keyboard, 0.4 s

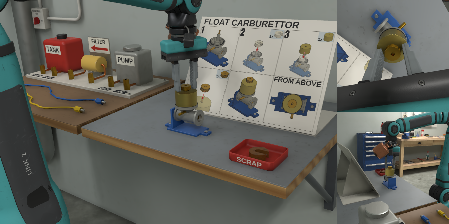R 28 305 1030, 0 100 0, -94 0 -35, 34. Camera 1231, -2 34 94, 100 6 0

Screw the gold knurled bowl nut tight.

> w1 q48
